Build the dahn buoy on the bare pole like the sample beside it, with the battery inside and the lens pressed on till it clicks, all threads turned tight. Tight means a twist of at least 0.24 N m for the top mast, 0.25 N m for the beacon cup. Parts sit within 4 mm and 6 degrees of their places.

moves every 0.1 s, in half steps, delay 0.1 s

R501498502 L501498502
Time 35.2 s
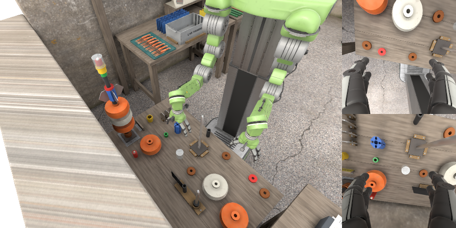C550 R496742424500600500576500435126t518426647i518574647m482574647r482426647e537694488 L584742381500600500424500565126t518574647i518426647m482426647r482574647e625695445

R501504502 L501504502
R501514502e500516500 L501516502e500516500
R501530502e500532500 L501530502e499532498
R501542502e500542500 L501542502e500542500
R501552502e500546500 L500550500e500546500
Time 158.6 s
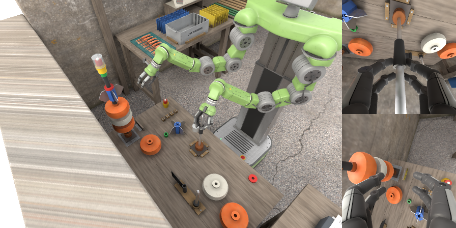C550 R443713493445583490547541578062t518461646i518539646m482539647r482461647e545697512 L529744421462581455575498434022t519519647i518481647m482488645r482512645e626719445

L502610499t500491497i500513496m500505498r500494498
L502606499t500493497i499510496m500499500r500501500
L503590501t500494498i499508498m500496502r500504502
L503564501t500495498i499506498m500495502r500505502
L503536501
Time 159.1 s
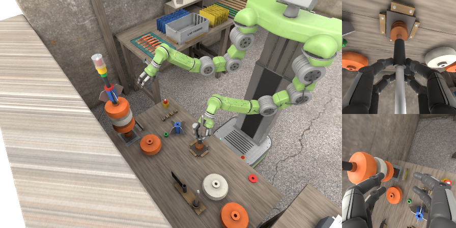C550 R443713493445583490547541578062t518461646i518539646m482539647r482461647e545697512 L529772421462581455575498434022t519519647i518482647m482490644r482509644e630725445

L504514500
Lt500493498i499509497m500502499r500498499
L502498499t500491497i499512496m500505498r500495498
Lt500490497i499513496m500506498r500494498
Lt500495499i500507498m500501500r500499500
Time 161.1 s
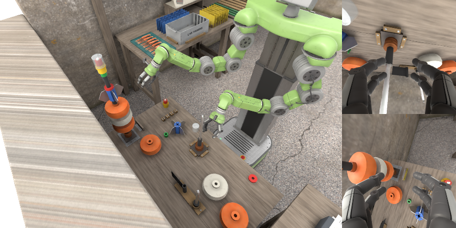C550 R443713493445583490547541578062t518461646i518539646m482539647r482461647e545697512 L551766422461581455575499434057t519536647i518463647m482464646r482536646e653727444

L531516371m500499500
L524516368
L519514365500500500500
L517514366
L518514363498502501500
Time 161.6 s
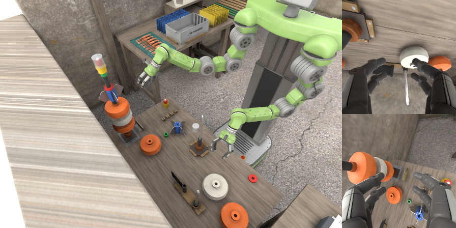C550 R443713493445583490547541578062t518461646i518539646m482539647r482461647e545697512 L558770387462581456575499434057t519536647i518463647m482464646r482536646e652728442

L518512363498510501500
L518512363500518500500
L517512362500524500500
L515514362501528502500
L516514364501530502500
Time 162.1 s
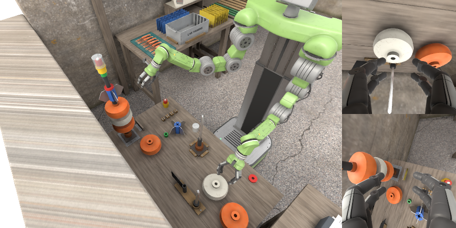C550 R443713493444583490547541578062t518461646i518539646m482539647r482461647e545697512 L562774351456581463564500423057t519536647i518463647m482464646r482536646e642727427

L518514363500526500500
L516514364498520501500
L514518376498514501500
L513522397
L509516431
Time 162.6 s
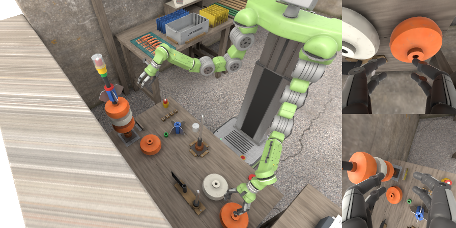C550 R443713493444583490547541578062t518461646i518539646m482539647r482461647e545697512 L565779316449581472548501412057t519536647i518463647m482464646r482536646e633718399

L503506469
hold
hold
hold
hold
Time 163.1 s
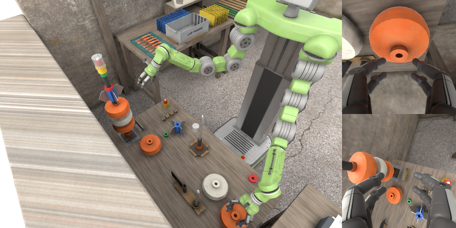C550 R443713493444583490547541578062t518461646i518539646m482539647r482461647e545697512 L566781310449581472548500412057t519536647i518463647m482464646r482536646e632716395

hold
hold
L499498503
hold
hold
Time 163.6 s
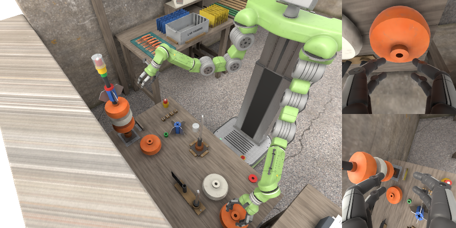C550 R443713493444583490547541578062t518461646i518539646m482539647r482461647e545697512 L565781310449581472548500412057t519536647i518463647m482464646r482536646e632716395

hold
L503512501500506500500t500494499i500506499m500505500r500495500
L503524501501510502500t500488499i500511499m500511500r500489500
L503524501501508502500t500488500i500512500m500512500r500488500
L501516502t500490500i500511500m500512500r500488500
Lt500500499i500503499m500502499r500498499
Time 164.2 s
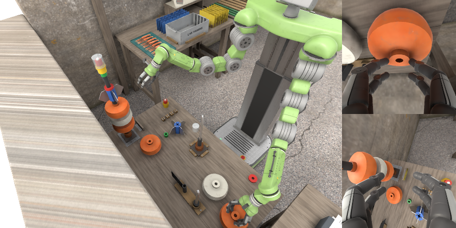C550 R443713493444583490547541578062t518461646i518539646m482539647r482461647e545697512 L565785310447581475544501410038t519526647i518472647m482474646r482526646e632715393

L501504504t500496498i500509497m500505498r500495498
Lt500492497i500514496m500508497r500492497
Li500512496r500492497
L503500501t500488497i500515496m500509497r500491497
Lt500488497
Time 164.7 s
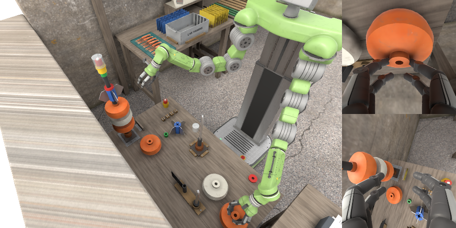C550 R443713493444583490547541578062t518461646i518539646m482539647r482461647e545697512 L565786310447581475544501410036t519526646i518474646m482484644r482516643e631715393

Lm500504499
Li500516496r500499500
hold
hold
L500472506
L497440514500498500500
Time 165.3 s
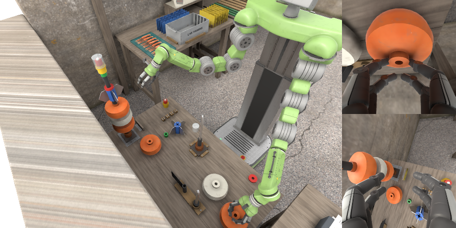C550 R443713493444583490547541578062t518461646i518539646m482539647r482461647e545697512 L566786310447581475544501410036t519525646i518473646m482489642r482512642e632716394

L488408532498494501500
L480394556498492501500e506514556
L475390575500492500500e502514557
L471392583500492500500
L468396586500492500500
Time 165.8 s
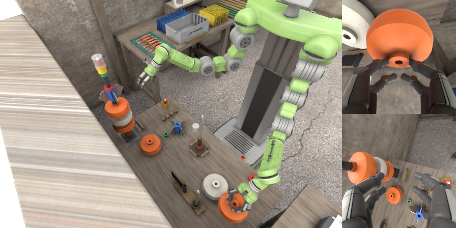C550 R443712493444583490547541578062t518461646i518539646m482539647r482461647e545697512 L561761323449581471549500413036t519525646i518473646m482489642r482512642e634719409

L467400589502490499500
L467400591502490499500
L466402592500490500500
L466402593501490502500
L466402593503490501500
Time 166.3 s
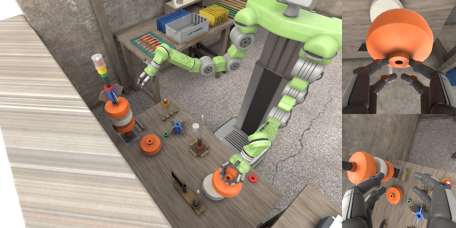C550 R443713493444583490547541578062t518461646i518539646m482539647r482461647e545697512 L552735347452581466558499418036t519525646i518473646m482489642r482512642e632715420

L466404593502492499500
L467404595500490500500
L467404595500490500500
L468404597502490499500
L468408597502490499500
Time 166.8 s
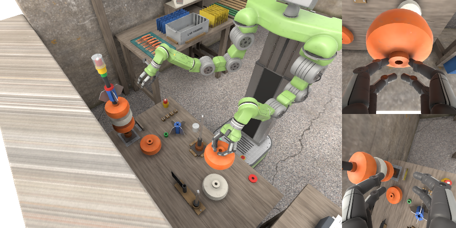C550 R443713493445583490547541578062t518461646i518539646m482539647r482461647e545697512 L544713370455581462564499424036t519525646i518473646m482489642r482512642e626708426

L466410600500490500500
L468412604501490502500
L467418606503492501500
L467436612502492499500
L468458616500492500500
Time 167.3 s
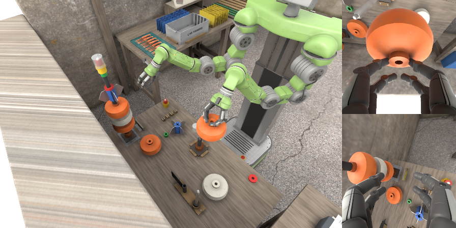C550 R443713493444583490547541578062t518461646i518539646m482539647r482461647e545697512 L534688400460581458572500431036t519525646i518473646m482489642r482512642e614689438

L476492603500494500500
L482516579501496502500
L492518543
hold
L504500499502500499500
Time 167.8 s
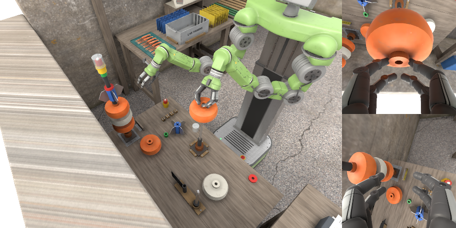C550 R443713493445583490547541578062t518461646i518539646m482539647r482461647e545697512 L529688421462581456575500434036t519525646i518473646m482489642r482512642e612687446

L504498499
Re498498501 Le493504498
L503498501
hold
L504498499
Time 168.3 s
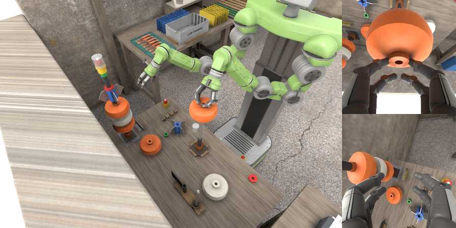C550 R443713493445583490547541578062t518461646i518539646m482539647r482461647e545697512 L529688421462581456575500434036t519525646i518473646m482489642r482512642e611687446

L506506498503500501500
L505514496
L504520499
L504524500
L503530501
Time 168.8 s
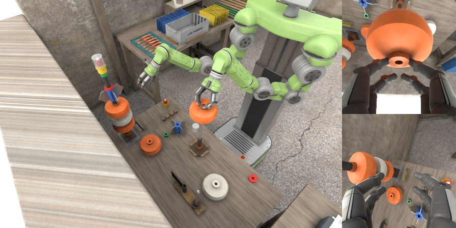C550 R443713493445583490547541578062t518461646i518539646m482539647r482461647e545697512 L529692420462582457575501434036t519525646i518473646m482489642r482512642e612690445

L502540499
L504560499
Re493508498 L504584499e512524498
L504604500
L504616500
